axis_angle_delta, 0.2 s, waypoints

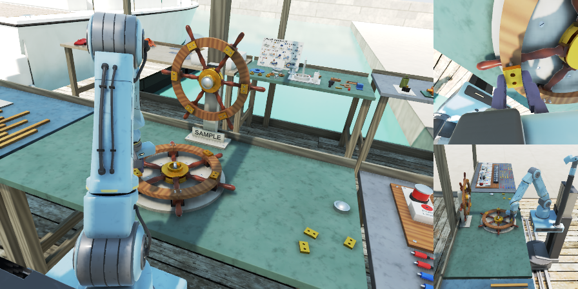R 415 203 96, 0 0 -100, 86 -51 0, 25. Base. Camera -251 -288 651, 84 26 -48, 34 -94 8

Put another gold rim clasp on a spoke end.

position: 0.1 0.1 -0.7; rotation: 0.80 -0.22 -0.56 0.2; gripper: 0.0
base: 0.0 0.0 0.0
